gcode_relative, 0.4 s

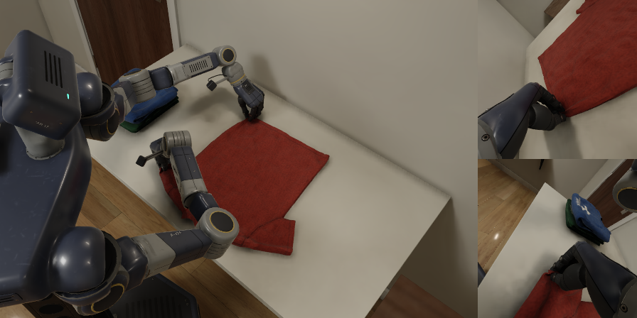R 215 311 816, 0 0 -100, -37 93 0, 0, tips 14 39 125, 21 51 126, 3 50 125, -12 47 122, -27 48 109. L 538 471 817, 6 4 -100, -64 77 0, 0, tips 17 -38 125, 23 -52 126, 7 -49 126, -12 -47 122, -28 -49 109. Base. Camera 269 -593 1897, 14 63 -77, 98 -21 0

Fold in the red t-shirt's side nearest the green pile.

T1 G91 G1 X2.3 Y-2.6 Z20.9 A-0.1 B0.0 C0.5 S0.0
T2 G91 G1 X0.9 Y-0.4 Z8.0 A0.0 B0.0 C0.0 S0.6
